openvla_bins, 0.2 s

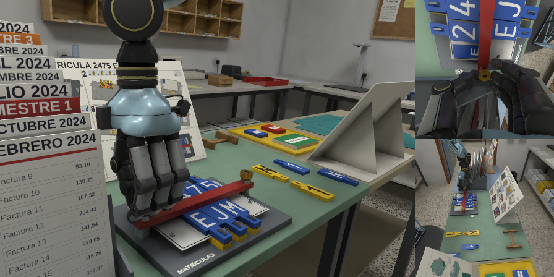R -103 96 519, 0 98 21, 71 15 -69, 24, tips 0 -25 176, 30 20 178, 0 22 178, -30 20 178. Base. Camera 335, 9 -95 -29

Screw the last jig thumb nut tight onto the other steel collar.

129 128 128 126 153 135 10 128 147 120 128 118 125 128 119 125 128 118 125 128 128 128
